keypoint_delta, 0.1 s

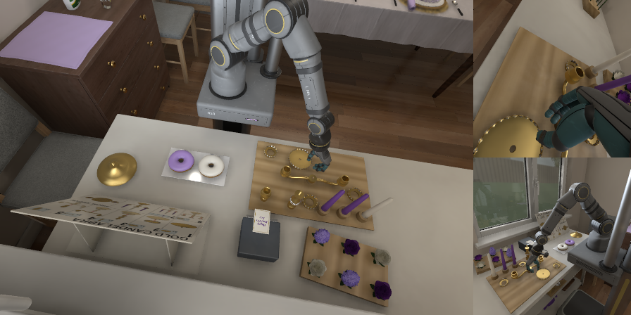R 327 763 448, -23 95 19, 73 30 -61, 22, tips 12 22 104, 18 57 105, 3 57 105. Base. Camera 1597, 4 86 52, 100 -5 0

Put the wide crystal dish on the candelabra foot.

R499502500499500502505502496t500500500i500500500m500500500 B500500500
